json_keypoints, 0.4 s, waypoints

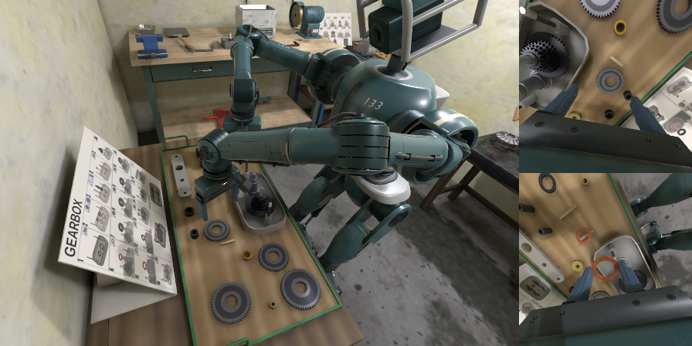R 408 -118 161, 0 0 -100, -94 33 0, 47. L 525 50 121, -1 0 -100, 92 39 -1, 93. Base. Camera 622 505 676, -31 -67 -68, -93 36 7
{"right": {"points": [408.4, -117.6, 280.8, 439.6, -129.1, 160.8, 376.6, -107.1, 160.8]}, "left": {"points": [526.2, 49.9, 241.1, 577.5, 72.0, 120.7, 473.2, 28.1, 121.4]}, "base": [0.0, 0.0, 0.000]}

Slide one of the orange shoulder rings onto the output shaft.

{"right": {"points": [391.1, -48.5, 276.3, 419.9, -49.5, 156.4, 362.9, -48.0, 156.3]}, "left": {"points": [538.6, 52.1, 191.6, 590.2, 76.1, 71.7, 487.5, 28.7, 71.4]}, "base": [-0.1, 0.1, 0.000]}
